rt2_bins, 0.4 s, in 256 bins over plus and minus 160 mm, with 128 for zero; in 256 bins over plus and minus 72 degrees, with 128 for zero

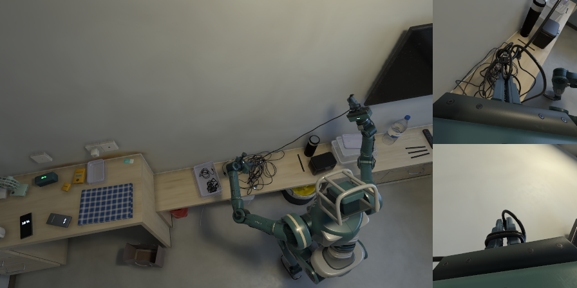R 476 -327 764, 72 27 64, -50 -44 75, 9. L 591 181 243, 16 -73 -67, -97 -22 0, 5. Base. Camera -151 631 1998, 48 -15 -86, -40 -91 -7

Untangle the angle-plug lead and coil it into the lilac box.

0 127 122 132 128 128 128 255 128 128 128 128 128 128 255 128 128 128
